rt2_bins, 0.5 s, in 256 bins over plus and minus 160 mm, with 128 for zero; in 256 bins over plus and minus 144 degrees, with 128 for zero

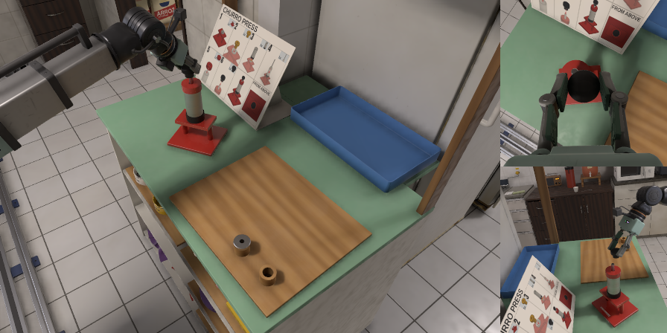R 821 200 292, 57 34 -75, 52 -86 0, 40. Base. Camera 415 -660 833, 41 58 -71, 81 -58 0

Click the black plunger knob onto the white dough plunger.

0 137 143 125 128 128 128 184 128 128 128
